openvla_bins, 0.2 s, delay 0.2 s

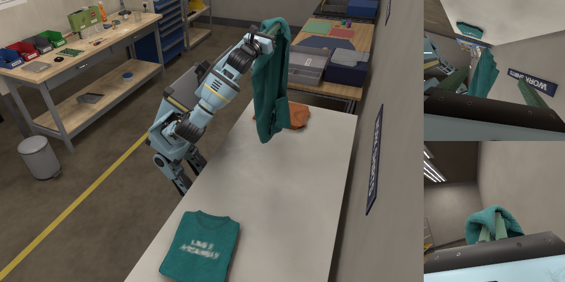R 237 -427 1083, 66 -70 27, 69 44 -58, 6. L 352 -283 1706, -10 82 -56, 99 4 -11, 110. Base. Camera 2013, -3 -77 -64

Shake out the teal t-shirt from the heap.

128 128 128 128 128 128 15 128 128 128 128 128 128 255 128 128 128
